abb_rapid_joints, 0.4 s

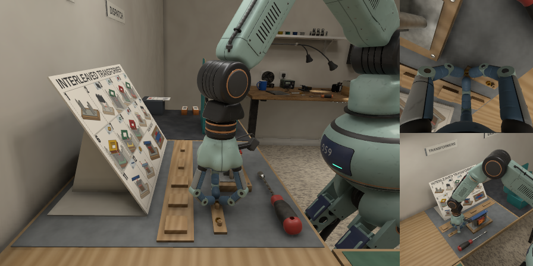R joints -23 44 93 -5 35 -57, 472 217 11, 0 0 -100, 10 100 0, 11, tips 0 -14 133, 12 7 132, -12 7 132. Torso joints 264. Base. Camera 575 658 311, -13 -94 -31, -99 13 3
MoveAbsJ [-23.1,44.4,93.3,-5.5,34.9,-57.1], vmax, fine, tool0;
g_MoveTo 11.4;
Set_thumb [0.0,-13.9,132.8];
Set_index [12.0,6.7,132.2];
Set_middle [-11.7,6.6,132.3];
Set_torso [264.0];
Set_base [0.0,0.0,0.0];

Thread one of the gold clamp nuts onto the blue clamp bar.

MoveAbsJ [-23.1,44.8,93.2,-5.5,34.5,-57.0], vmax, fine, tool0;
g_MoveTo 9.5;
Set_thumb [0.0,-11.4,132.4];
Set_index [10.1,5.7,132.2];
Set_middle [-9.9,5.6,132.4];
Set_base [-0.1,0.0,0.0];
